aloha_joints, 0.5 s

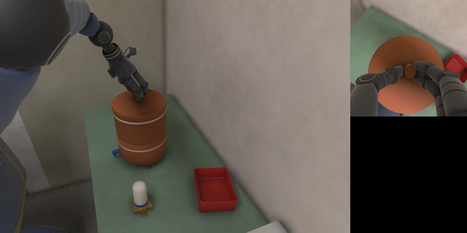R joints 142 21 -105 117 -67 20 -106, 659 55 319, 40 11 -91, 41 -91 7, 21, tips 0 -22 175, 15 22 177, -15 21 177. Torso joints 378. Base. Camera 477 -759 761, 32 76 -56, 92 -38 1
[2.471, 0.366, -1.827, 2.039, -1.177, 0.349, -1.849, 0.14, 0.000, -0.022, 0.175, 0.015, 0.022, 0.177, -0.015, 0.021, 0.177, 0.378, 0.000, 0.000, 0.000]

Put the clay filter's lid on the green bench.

[2.505, 0.367, -1.807, 1.992, -1.207, 0.408, -1.888, 0.03, 0.000, 0.006, 0.163, 0.015, -0.001, 0.168, -0.015, -0.001, 0.168, 0.378, 0.000, 0.000, 0.000]
